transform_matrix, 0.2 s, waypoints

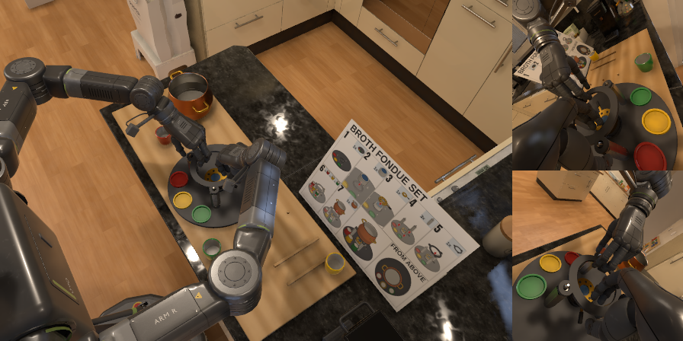R 515 95 121, 1 5 -100, -23 97 4, 28, tips 15 25 125, 23 68 125, 7 69 126, -10 40 66, -22 39 60. L 454 209 119, 4 -4 -100, -49 87 -5, 46, tips 15 -16 124, 24 -78 126, 7 -77 125, -10 -40 66, -22 -39 59. Base. Camera 244 -437 1074, 30 45 -84, 84 -55 0
right matrix: -0.974 -0.227 0.010 0.515 -0.226 0.973 0.046 0.095 -0.020 0.042 -0.999 0.121; gripper: 0.028; thumb: 0.015 0.025 0.125; index: 0.023 0.068 0.125; middle: 0.007 0.069 0.126; ring: -0.010 0.040 0.066; little: -0.022 0.039 0.060
left matrix: -0.873 -0.486 0.035 0.454 -0.487 0.873 -0.041 0.209 -0.011 -0.053 -0.999 0.119; gripper: 0.046; thumb: 0.015 -0.016 0.124; index: 0.024 -0.078 0.126; middle: 0.007 -0.077 0.125; ring: -0.010 -0.040 0.066; little: -0.022 -0.039 0.059
base: 0.000 0.000 0.000

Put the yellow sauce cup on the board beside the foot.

right matrix: -0.978 -0.210 0.004 0.516 -0.210 0.977 0.044 0.092 -0.013 0.042 -0.999 0.125; ring: -0.010 0.040 0.065
left matrix: -0.873 -0.486 0.035 0.454 -0.487 0.873 -0.041 0.209 -0.011 -0.053 -0.999 0.121; little: -0.021 -0.039 0.059
